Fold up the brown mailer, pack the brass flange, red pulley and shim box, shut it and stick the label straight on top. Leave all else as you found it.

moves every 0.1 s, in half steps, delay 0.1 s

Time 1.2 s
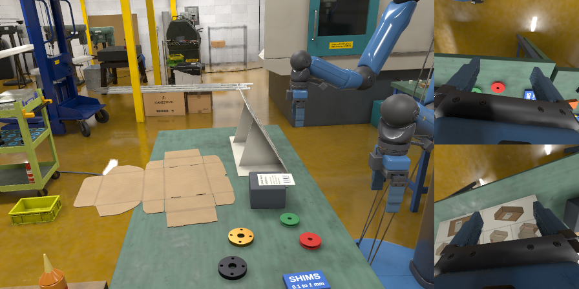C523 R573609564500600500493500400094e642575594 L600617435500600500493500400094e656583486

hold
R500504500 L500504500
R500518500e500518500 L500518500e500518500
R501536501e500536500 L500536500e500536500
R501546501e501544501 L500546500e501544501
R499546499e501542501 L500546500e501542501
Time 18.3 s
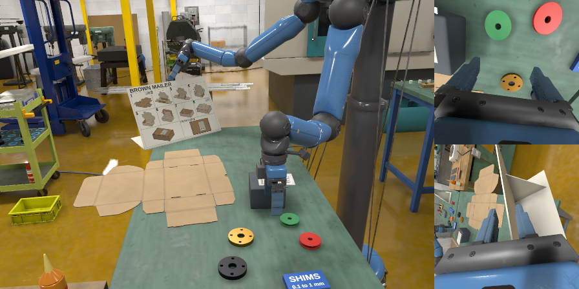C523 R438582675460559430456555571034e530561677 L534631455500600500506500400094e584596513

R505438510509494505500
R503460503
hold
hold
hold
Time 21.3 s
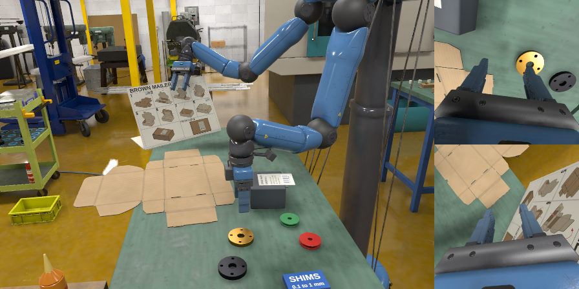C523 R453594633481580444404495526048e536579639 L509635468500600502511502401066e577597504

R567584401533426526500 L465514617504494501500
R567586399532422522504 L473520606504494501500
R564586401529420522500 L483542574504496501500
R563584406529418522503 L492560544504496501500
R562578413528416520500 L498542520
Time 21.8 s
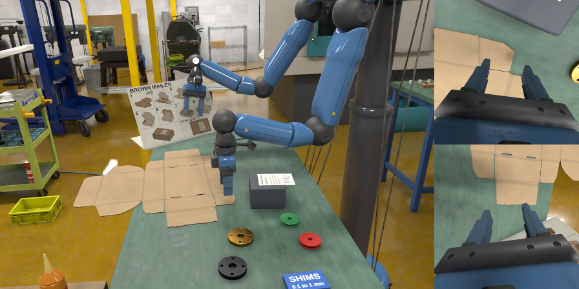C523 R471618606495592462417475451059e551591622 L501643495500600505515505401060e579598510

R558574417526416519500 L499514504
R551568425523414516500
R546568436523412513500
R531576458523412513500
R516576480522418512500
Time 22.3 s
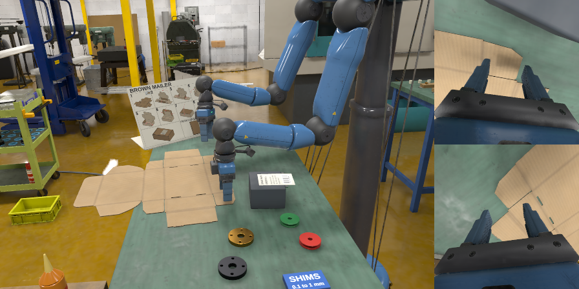C523 R486638586502599485485486402059e561594613 L501647496499600506516506401060e579598510

R507548493513450507500
R501514499504482501500
hold
hold
R501516496 L501516499
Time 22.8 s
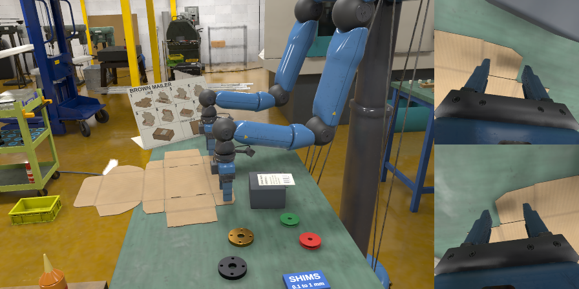C523 R487647584501600494517494402059e562595612 L501647496499600506516506401060e579598510

R501532493500502500500 L501532496
R500530494 L500530497
R500518497 L500518500
L500508500
hold
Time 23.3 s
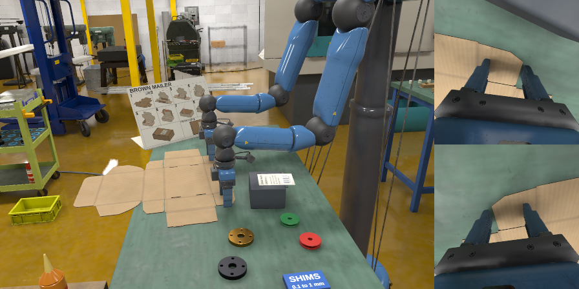C523 R487652583501600494516494401059e562594612 L501652496499600505516506401060e579598510

hold
R503504494 L500504506
R502502489 L499504510
R502502486 L498502514503500500500
R504500487 L499500516
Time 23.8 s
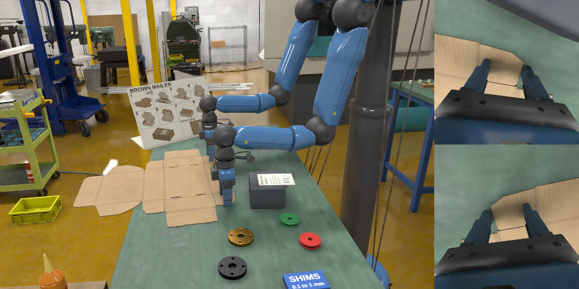C523 R487652582501600495516495401059e562594611 L501652497499600505516505401060e579598510

R503494494497500500500 L501496514
R507488501 L502488515
R516482515497502500500 L507482528503502500500
R526480527497504500500 L513482542503504500500
R535480541496506499500 L518482557503506500500
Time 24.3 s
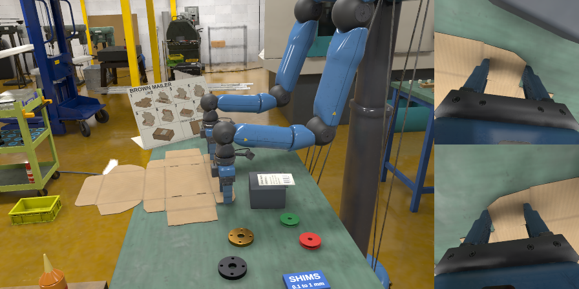C523 R489650584501600495514495401060e566596613 L501650501499600505515505401062e581599511

R541482549496508499500 L519480567504508501500
R541484547499506499500 L519480567504508501500
R537482537499506499500 L515482560503506500500
R523482519 L510482545503504500500
R511482502 L505484530
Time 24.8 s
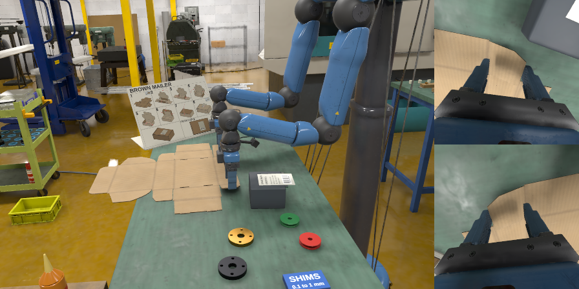C523 R499644597500600495508495401060e576598618 L506644515499600504510504401062e585599514

R505482491 L501484523
R502486489 L499486516
R502500504494500500500 L500498497507500501500
R499516521490500499500 L501516482511500500500
R498540526479500497500 L502542477521500501500
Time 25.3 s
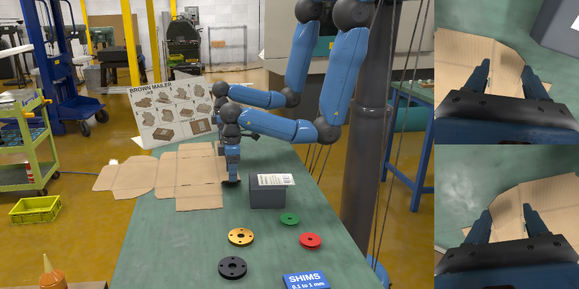C523 R500642597500600492509492401059e576599619 L507642517499600507509507401060e586599514

R498556517470500497500 L501556482530500503500
R500540508479502499500 L501538490521500503500
hold
hold
L500502500
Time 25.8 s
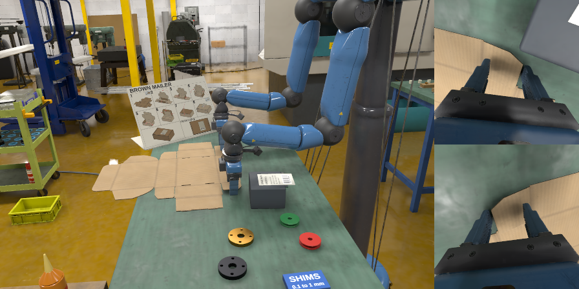C523 R499650600501597477508477403059e578599620 L507650514498597522509523403060e587599512

L501502501
R500500492500498500500 L500500508
R499496486 L501496517
R499484486496500502500 L498484517504500501500
R500472489492500503500 L498472511507500504500
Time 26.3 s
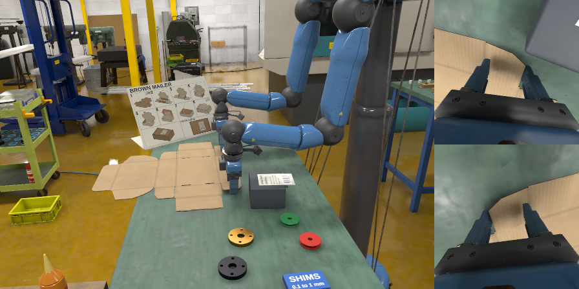C523 R499650599502597477508477403060e578599620 L507650516498597522509522403061e587599513

R501466487487500502500 L499466513512500505500
R501464484485500502500 L501466517514500505500
R501464479485498502500 L499466521516500504500
R503466473486498503500 L498466526514500505500
R503468470487500502500 L495468531512500505500
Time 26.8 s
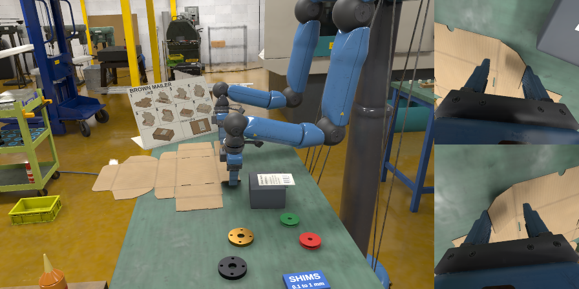C523 R500642595500594467509467406059e578599621 L507642519494595532508532406060e588599512

R504470466490500502500 L497470535510502504500
R504474460 L496474540
R506480456 L496480543501500501497
R505490453504500501500 L496488545494500500500
R504498452510500501492 L496498548490500499500
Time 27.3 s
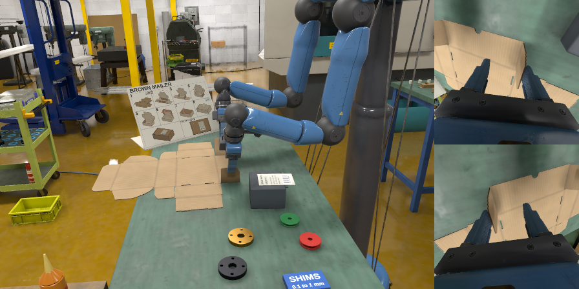C523 R501634584498592461510462408059e578599619 L506634531491592537507538408060e588599513

R504508455513500501500 L496510545487500499500
R503518459511500502485 L497518541487498499488
R502526466 L496526534496498499500
R503532473499500499500 L497532527503500500500
R503536479 L498536520
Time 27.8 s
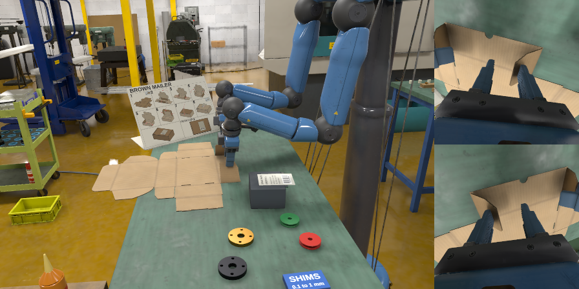C523 R502638573497595470511470405044e577599616 L504639542492595529508530405045e587599515

R502538486 L499538516
R501534493 L500534508
R501524499 L500524500
R500496503501502501500 L501496496499500501500
R499468507503502506500 L501468493496500504500
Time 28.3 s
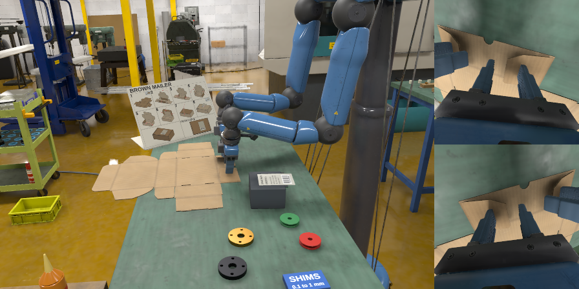C523 R502646570498595469510469405044e578599616 L504647544492595530507531405045e588599515

R499458518508502527500 L502458483487498523500
R500464530514502546500 L506464470476496543500
R502480542519506556500 L508480459471494552500
R498494550522510556496 L508494450468490552495
R496502545517512552500 L506502456473490549500
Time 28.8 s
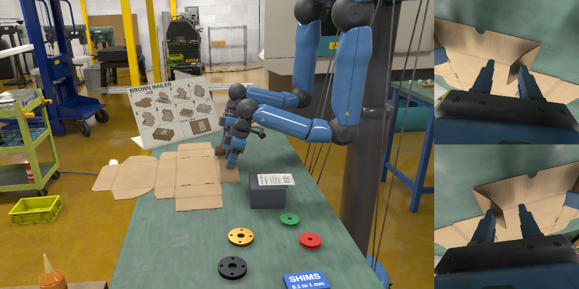C523 R501639577469593479514483403044e591600621 L505639538466593515504517401045e602600513

R494504536510510548492 L502504463482492546491
R494506533507508548500 L500504467485492543500
R497504530505508548495 L503504470486492544496
R501502520500506550500 L502502480489494550500
R502500507498502550495 L501500493493498551494
